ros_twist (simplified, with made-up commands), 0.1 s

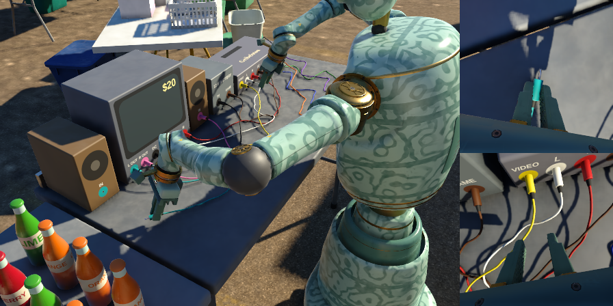R 567 -223 79, 38 0 -93, 1 -100 0, 32. L 485 519 39, 22 29 -93, 83 -56 2, 11. Base. Camera -138 1057 804, 46 -67 -59, -84 -54 -4

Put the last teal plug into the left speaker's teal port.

right_twist: {linear: {x: 0.000, y: 0.000, z: 0.000}, angular: {x: 0.00, y: 0.00, z: 0.00}}
right_gripper: {position: 0.032}
left_twist: {linear: {x: 0.058, y: 0.011, z: 0.067}, angular: {x: -0.02, y: -0.05, z: -0.40}}
left_gripper: {position: 0.000}
cmd_vel: {linear: {x: 0.000, y: 0.000}, angular: {z: 0.00}}
